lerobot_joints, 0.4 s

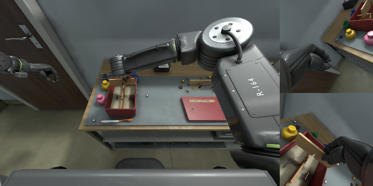R joints 107 3 -113 94 63 -71 99, 534 80 910, 6 -3 -100, 100 1 6, 0, tips 13 34 104, 20 46 105, 6 46 105, -8 35 47, -18 35 42. L joints 79 87 -75 99 95 -57 -9, 496 438 944, 0 0 -100, -94 34 0, 3, tips 12 -32 105, 20 -47 105, 6 -47 105, -8 -33 56, -18 -33 50. Torso joints 647. Base. Head 0 52. Camera 128 2 1310, 61 0 -79, 0 -100 0
{"right_j1.pos": 106.8, "right_j2.pos": 2.5, "right_j3.pos": -113.2, "right_j4.pos": 93.5, "right_j5.pos": 62.9, "right_j6.pos": -70.6, "right_j7.pos": 99.3, "right_grip.pos": 0, "right_thumb_x.pos": 12.6, "right_thumb_y.pos": 33.9, "right_thumb_z.pos": 103.9, "right_index_x.pos": 19.6, "right_index_y.pos": 45.8, "right_index_z.pos": 105.3, "right_middle_x.pos": 5.7, "right_middle_y.pos": 45.8, "right_middle_z.pos": 104.9, "right_ring_x.pos": -8.1, "right_ring_y.pos": 35.2, "right_ring_z.pos": 46.9, "right_little_x.pos": -18.3, "right_little_y.pos": 35.2, "right_little_z.pos": 42.4, "left_j1.pos": 78.5, "left_j2.pos": 86.8, "left_j3.pos": -75.3, "left_j4.pos": 99.2, "left_j5.pos": 95.3, "left_j6.pos": -56.6, "left_j7.pos": -9.1, "left_grip.pos": 4, "left_thumb_x.pos": 12.5, "left_thumb_y.pos": -31.6, "left_thumb_z.pos": 104.6, "left_index_x.pos": 19.6, "left_index_y.pos": -47.0, "left_index_z.pos": 104.9, "left_middle_x.pos": 5.8, "left_middle_y.pos": -47.1, "left_middle_z.pos": 105.0, "left_ring_x.pos": -8.3, "left_ring_y.pos": -33.4, "left_ring_z.pos": 55.8, "left_little_x.pos": -17.7, "left_little_y.pos": -32.7, "left_little_z.pos": 49.7, "t1.pos": 647.3, "forward.pos": 0.0, "left.pos": 0.0, "turn_left.pos": 0.0, "pan.pos": 0.0, "tilt.pos": 51.9}

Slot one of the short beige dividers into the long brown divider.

{"right_j1.pos": 104.1, "right_j2.pos": 3.1, "right_j3.pos": -114.3, "right_j4.pos": 94.0, "right_j5.pos": 59.4, "right_j6.pos": -68.7, "right_j7.pos": 102.2, "right_grip.pos": 0, "right_thumb_x.pos": 18.9, "right_thumb_y.pos": 73.9, "right_thumb_z.pos": 74.9, "right_index_x.pos": 14.5, "right_index_y.pos": 21.9, "right_index_z.pos": 91.3, "right_middle_x.pos": 3.5, "right_middle_y.pos": 25.7, "right_middle_z.pos": 91.2, "right_ring_x.pos": -8.2, "right_ring_y.pos": 34.5, "right_ring_z.pos": 47.5, "right_little_x.pos": -18.0, "right_little_y.pos": 35.2, "right_little_z.pos": 42.3, "left_j1.pos": 78.5, "left_j2.pos": 86.8, "left_j3.pos": -75.3, "left_j4.pos": 99.3, "left_j5.pos": 95.3, "left_j6.pos": -56.6, "left_j7.pos": -9.0, "left_grip.pos": 4, "left_thumb_x.pos": 12.3, "left_thumb_y.pos": -32.2, "left_thumb_z.pos": 104.0, "left_index_x.pos": 20.0, "left_index_y.pos": -46.4, "left_index_z.pos": 105.3, "left_middle_x.pos": 5.8, "left_middle_y.pos": -47.2, "left_middle_z.pos": 105.1, "left_ring_x.pos": -8.3, "left_ring_y.pos": -33.5, "left_ring_z.pos": 56.0, "left_little_x.pos": -17.3, "left_little_y.pos": -32.7, "left_little_z.pos": 50.4, "t1.pos": 647.3, "forward.pos": -0.1, "left.pos": -0.2, "turn_left.pos": 0.0, "pan.pos": 0.0, "tilt.pos": 51.9}
